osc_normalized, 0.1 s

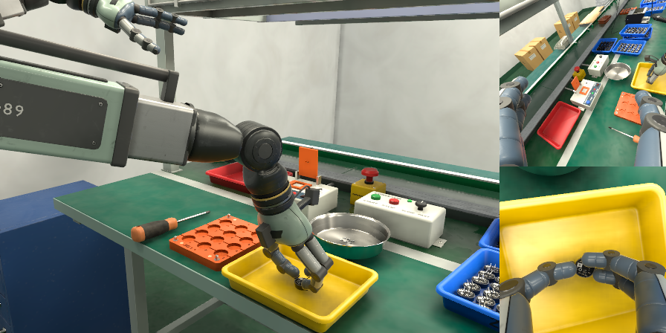R 542 -401 13, 32 -15 -93, -13 -98 12, 11, tips 0 -16 129, 12 7 129, -12 19 132. L 614 8 391, 55 -72 -41, -83 -45 -33, 126, tips 0 75 145, 12 -74 147, -12 -74 147. Camera 45 -719 371, 72 63 -28, 66 -75 1

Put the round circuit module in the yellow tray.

[0.000, 0.000, 0.000, 0.000, 0.000, 0.000, 0.80, 0.000, -0.012, 0.000, 0.000, 0.008, 0.004, 0.000, 0.025, 0.006, 0.000, 0.000, 0.000, 0.000, 0.000, 0.000, -1.00, 0.000, 0.000, 0.000, 0.000, 0.000, 0.000, 0.000, 0.000, 0.000]
